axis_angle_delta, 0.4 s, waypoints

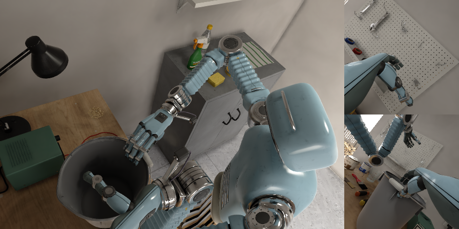R 408 -17 269, 16 43 -89, 33 83 46, 56, tips 16 80 126, 25 155 127, 7 151 127, -11 155 122, -28 156 103. L 488 308 584, 99 -16 -2, -16 -98 -10, 108, tips 16 -23 126, 25 -155 127, 7 -155 127, -11 -156 122, -28 -156 103. Camera 379 428 1048, -3 -64 -77, -96 -20 20

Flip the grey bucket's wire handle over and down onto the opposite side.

right position: 2.6 2.6 7.7; rotation: -0.17 -0.93 0.34 1.6; gripper: 6.1; thumb: 0.0 -0.5 0.1; middle: 0.0 0.0 0.0; ring: 0.0 0.0 0.0; little: -0.1 0.2 -0.2
left position: 0.0 0.0 0.0
